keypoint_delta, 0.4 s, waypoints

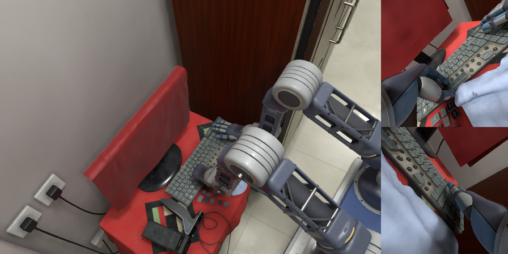R 58 1175 608, -14 99 10, -81 -17 56, 25, tips 47 87 62, 22 121 81, 4 129 86, -15 122 82. L -48 1140 446, 4 99 11, 84 2 -55, 8, tips 12 -25 104, 13 -54 105, 6 -37 61, -8 -34 55. Camera 1168, -8 86 50, 100 9 0

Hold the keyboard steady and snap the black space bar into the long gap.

R499492501497499500504501495t499500500i500499500m501496505r501499500 L510473497489503498459493517t500514500i500486500m500500501r500500501
